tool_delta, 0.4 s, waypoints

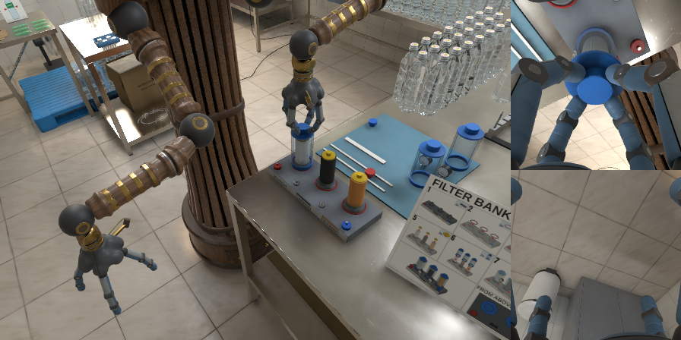R -505 931 532, 0 100 0, 27 0 -96, 195, tips 0 -110 179, 109 0 179, 0 109 179, -109 0 179. L 102 707 942, 0 100 -1, -63 -1 -78, 39, tips 0 30 180, 31 0 179, 1 -29 179, -28 0 179. Base. Camera 924, -6 69 72, 100 8 0

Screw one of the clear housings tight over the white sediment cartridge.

R500500500m500500500 L500500500500500458510t500507499i506500499m500495499r493500500 B500500500
